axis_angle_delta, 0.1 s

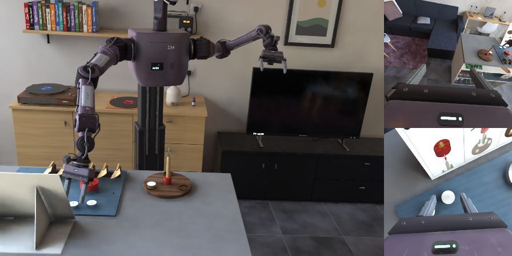R 664 -495 46, 32 -27 -91, -63 -77 0, 60. L 274 551 420, 79 -30 -53, -32 -95 5, 110. Base. Camera 2029 -567 855, -87 34 -36, 34 94 5

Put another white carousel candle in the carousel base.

right position: 0.0 0.0 -1.4; rotation: -0.66 -0.66 0.37 0.1
left position: 0.0 0.0 0.0
base: 0.0 0.0 0.0
